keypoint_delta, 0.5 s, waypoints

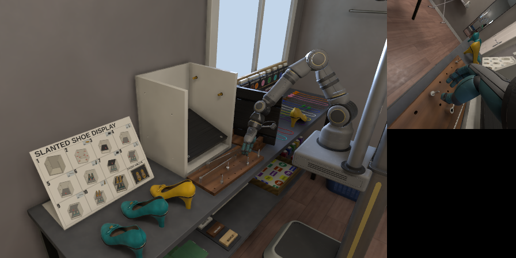R 269 682 1112, -1 100 5, -64 3 -77, 24, tips 12 21 104, 20 58 105, 5 58 105. Base. Camera 773, 1 45 89, 100 -2 0

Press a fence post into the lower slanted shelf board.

R507513509506502489498499484t500500500m500500500 B500500500
